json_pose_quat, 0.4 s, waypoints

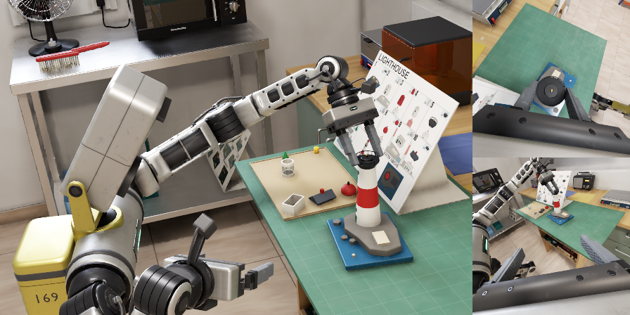R 304 -285 278, 43 80 -42, 89 -46 5, 110. L 613 168 200, 24 -54 -81, -92 -40 0, 54. Base. Camera 334 -1180 927, 0 89 -46, 99 -5 -10
{"right": {"position": [0.304, -0.285, 0.278], "rotation": [0.262, -0.712, -0.450, -0.470], "gripper": 0.110}, "left": {"position": [0.613, 0.168, 0.200], "rotation": [0.169, 0.795, -0.522, 0.260], "gripper": 0.054}, "base": [0.000, 0.000, 0.000]}

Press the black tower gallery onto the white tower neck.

{"left": {"position": [0.613, 0.168, 0.202], "rotation": [0.168, 0.795, -0.523, 0.259], "gripper": 0.067}}
